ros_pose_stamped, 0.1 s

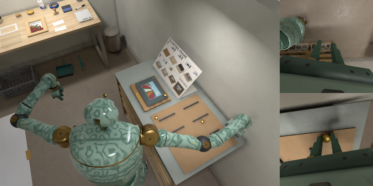R 176 -808 23, 0 0 -100, -85 -52 0, 24. L 451 393 125, 1 -1 -100, 98 18 1, 28. Base. Camera -233 -202 1201, 55 1 -84, -2 -100 -2
right_pose: {position: {x: 0.1760, y: -0.8083, z: 0.0226}, orientation: {x: -0.873, y: 0.488, z: 0.000, w: 0.003}}
right_gripper: {position: 0.0241}
left_pose: {position: {x: 0.4513, y: 0.3934, z: 0.1249}, orientation: {x: 0.641, y: 0.767, z: 0.000, w: 0.006}}
left_gripper: {position: 0.0276}
base: {forward: 0.0000, left: 0.0000, turn_left: 0.000}

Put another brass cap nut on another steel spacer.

right_pose: {position: {x: 0.1768, y: -0.8065, z: 0.0451}, orientation: {x: -0.877, y: 0.480, z: 0.000, w: 0.003}}
right_gripper: {position: 0.0000}
left_pose: {position: {x: 0.4514, y: 0.3935, z: 0.1249}, orientation: {x: 0.641, y: 0.767, z: 0.000, w: 0.006}}
